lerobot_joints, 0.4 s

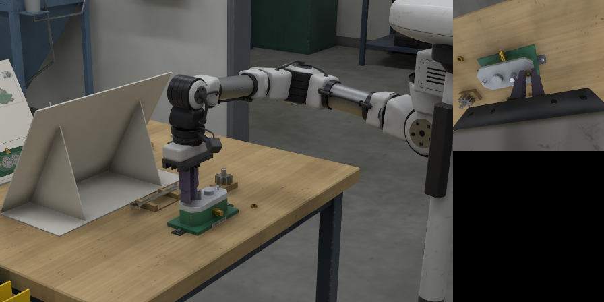R joints -1 94 -82 99 -84 97 -92, 564 401 73, 0 0 -100, -22 98 0, 12. Torso joints 596. Base. Camera -591 1314 683, 71 -62 -33, -66 -75 0
{"j1.pos": -1.2, "j2.pos": 94.3, "j3.pos": -82.1, "j4.pos": 99.0, "j5.pos": -84.3, "j6.pos": 96.9, "j7.pos": -91.6, "grip.pos": 11, "t1.pos": 596.4, "forward.pos": 0.0, "left.pos": 0.0, "turn_left.pos": 0.0}

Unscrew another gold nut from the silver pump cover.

{"j1.pos": -1.5, "j2.pos": 94.2, "j3.pos": -81.1, "j4.pos": 98.8, "j5.pos": -84.2, "j6.pos": 97.8, "j7.pos": -119.2, "grip.pos": 0, "t1.pos": 596.5, "forward.pos": 0.0, "left.pos": 0.0, "turn_left.pos": 0.0}
